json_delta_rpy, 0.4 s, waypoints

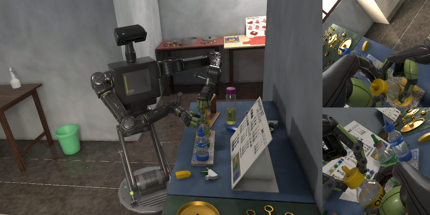R 380 295 910, 42 84 -34, 89 -45 1, 47, tips 15 13 125, 24 75 125, 6 76 125, -10 43 56, -22 42 51. L 379 301 980, 0 1 -100, -56 83 1, 27, tips 16 -26 124, 23 -67 125, 6 -68 125, -10 -41 58, -21 -41 53. Base. Camera 1625 -309 1642, -88 25 -41, 32 94 -11

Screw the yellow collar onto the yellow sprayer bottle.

{"right": {"position": {"x": 0.3, "y": -0.1, "z": 0.1}, "rotation": {"roll": 0.2, "pitch": 0.1, "yaw": 0.1}, "grip": 0.34, "thumb": {"thumb_x": 3.5, "thumb_y": 26.1, "thumb_z": -5.1}, "index": {"index_x": -0.8, "index_y": -12.3, "index_z": -2.4}, "middle": {"middle_x": -0.8, "middle_y": -13.0, "middle_z": -3.0}, "ring": {"ring_x": -0.2, "ring_y": 0.3, "ring_z": -0.2}, "little": {"little_x": 0.7, "little_y": -0.8, "little_z": 0.2}}, "left": {"position": {"x": 0.8, "y": -0.4, "z": -2.6}, "rotation": {"roll": 0.0, "pitch": 0.5, "yaw": -45.9}, "grip": 0.13, "thumb": {"thumb_x": 0.9, "thumb_y": -26.9, "thumb_z": -9.0}, "index": {"index_x": -1.2, "index_y": 13.0, "index_z": -4.0}, "middle": {"middle_x": 0.2, "middle_y": 15.0, "middle_z": -5.0}, "ring": {"ring_x": -1.0, "ring_y": -1.0, "ring_z": -1.0}, "little": {"little_x": 0.0, "little_y": -1.0, "little_z": -2.0}}, "base": {"forward": 0.1, "left": 0.0, "turn_left": 0.0}}
